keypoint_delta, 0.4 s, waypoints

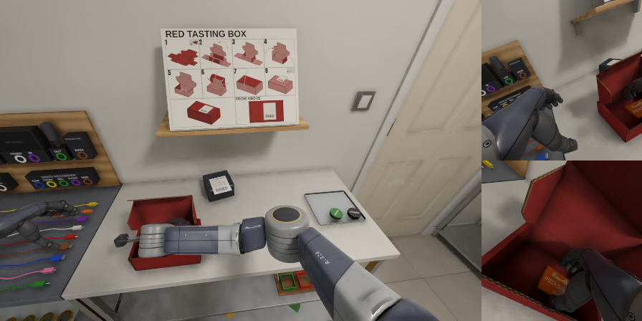R -221 614 370, 0 100 2, -8 -2 100, 61, tips 15 8 124, 21 84 125, 4 85 125, -12 86 122, -27 87 110. L -483 460 320, 34 92 21, 5 20 -98, 80, tips 15 0 125, 21 -94 125, 4 -94 125, -13 -94 122, -27 -94 107. Base. Head -7 36. Camera 1477, 0 58 81, 100 0 0

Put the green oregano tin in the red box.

R514440453501499496500499505t500500500i500500500m500500500r500500500l500500500 L500500500500499504501500495t500500500i500500500m500500500r500500500l500499500 B500500500
